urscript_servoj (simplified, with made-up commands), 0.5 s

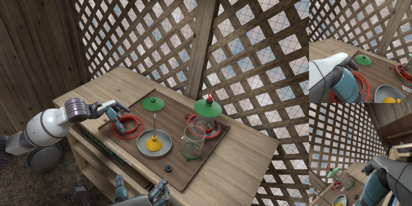R joints 61 58 -74 131 3 -47 141, 605 -46 226, 33 82 -47, 93 -37 0, 119, tips 21 -14 152, 30 130 154, 6 130 155. L joints 6 16 4 129 -11 -78 90, 597 356 116, 66 -22 -72, -30 -95 2, 85, tips 21 14 152, 21 -130 153, 9 -54 93. Torso joints 554. Base. Camera 554 -372 823, 19 74 -64, 97 -24 2
right: servoj([1.0579, 1.0092, -1.2946, 2.2852, 0.0470, -0.8161, 2.4632])
right: rq_move(0)
right: set_thumb([0.021, -0.014, 0.152])
right: set_index([0.030, 0.130, 0.154])
right: set_middle([0.006, 0.130, 0.155])
left: servoj([0.1067, 0.2816, 0.0617, 2.2474, -0.1887, -1.3653, 1.5764])
left: rq_move(72)
left: set_thumb([0.021, 0.014, 0.152])
left: set_index([0.021, -0.130, 0.153])
left: set_middle([0.009, -0.054, 0.093])
set_torso([0.554])
set_base([0.000, 0.000, 0.0000])

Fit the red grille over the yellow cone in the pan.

right: servoj([1.0592, 1.0096, -1.2942, 2.2856, 0.0482, -0.8168, 2.4626])
left: servoj([0.0361, 0.3008, 0.1362, 2.2211, -0.2016, -1.3561, 1.5928])
left: rq_move(73)
left: set_index([0.021, -0.129, 0.153])
set_base([0.000, 0.000, 0.0004])
